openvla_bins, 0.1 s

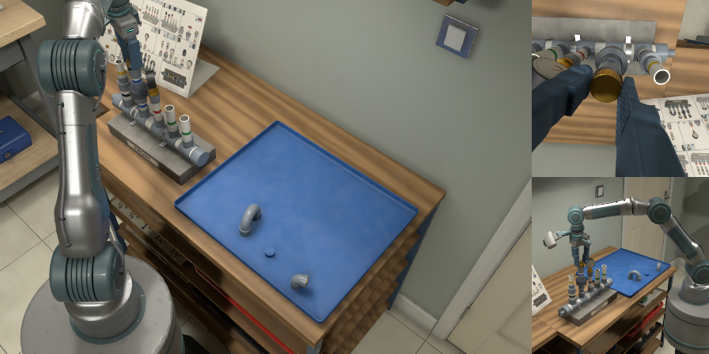R -373 -328 1432, -1 63 78, -57 -64 51, 31. Base. Camera 1209, 1 -63 -78

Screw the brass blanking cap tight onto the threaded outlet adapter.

130 128 128 128 151 156 63 128 128 128
